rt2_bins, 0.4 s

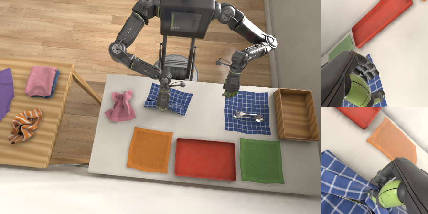R 532 -62 38, 0 0 -100, 100 -1 0, 0, tips 15 41 123, 21 54 126, 4 53 125, -13 47 122, -28 49 109. L 427 283 131, 0 1 -100, -100 0 0, 30, tips 15 -24 124, 21 -69 125, 4 -70 125, -12 -70 122, -28 -72 109. Base. Camera 869 -60 1125, -29 -3 -96, -10 99 0

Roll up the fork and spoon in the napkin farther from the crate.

0 131 129 120 129 166 122 255 128 128 128 128 128 128 128 128 128 128 128 128 128 128 128 128 128 128 128 128 128 175 128 128 128 128 128 128 128 128 128 128 128 128 128 128 128 128 128 128
